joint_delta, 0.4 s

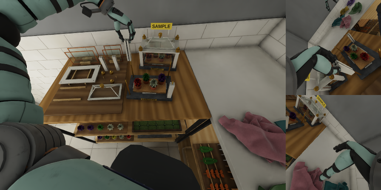R joints -42 113 76 121 120 -78 58, 428 -300 287, 0 0 -100, 98 20 0, 81, tips 13 -10 103, 18 89 104, 3 90 105. L joints 108 77 -87 79 162 -84 -31, 558 265 262, 0 0 -100, -26 97 0, 16, tips 13 -24 104, 20 -53 105, 6 -53 106. Torso joints 204. Base. Head 20 47. Camera 156 27 492, 50 24 -83, 34 -94 -6

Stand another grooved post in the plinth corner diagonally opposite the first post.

R500501500499500500500500t500500500i500500500 L479498519501492501498485t501494499i500503499m500503499 E499500
